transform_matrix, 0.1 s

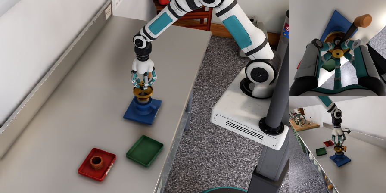R 582 61 184, 0 0 -100, -100 10 0, 40, tips 0 -28 146, 27 -9 146, 16 23 147, -17 23 146, -27 -8 146. Base. Camera -194 1241 1335, 41 -63 -66, -84 -55 0
matrix: -0.097 -0.995 -0.002 0.582 -0.995 0.097 0.001 0.061 -0.001 0.002 -1.000 0.184; gripper: 0.040; thumb: 0.000 -0.028 0.146; index: 0.027 -0.009 0.146; middle: 0.016 0.023 0.147; ring: -0.017 0.023 0.146; little: -0.027 -0.008 0.146
base: 0.000 0.000 0.000

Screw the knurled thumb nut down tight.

matrix: -0.123 -0.992 -0.003 0.582 -0.992 0.123 0.000 0.061 0.000 0.003 -1.000 0.184; gripper: 0.036; thumb: 0.000 -0.025 0.146; index: 0.024 -0.008 0.146; middle: 0.014 0.020 0.147; ring: -0.015 0.020 0.146; little: -0.023 -0.007 0.146
